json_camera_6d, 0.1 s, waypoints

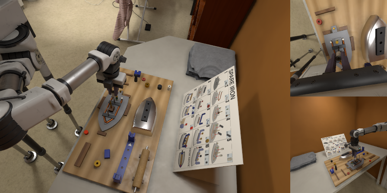R -142 -19 780, -7 59 80, 96 26 -11, 17. Base. Camera 752, 7 -59 -80
{"arm": {"position": [-0.142, -0.019, 0.780], "rotation": [0.268, -0.765, 0.585, 0.961, 0.256, -0.106], "gripper": 0.017}, "base": [0.000, 0.000, 0.000]}

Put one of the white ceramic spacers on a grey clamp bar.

{"arm": {"position": [-0.142, -0.016, 0.784], "rotation": [0.258, -0.765, 0.591, 0.964, 0.248, -0.099], "gripper": 0.008}, "base": [0.000, 0.000, 0.001]}
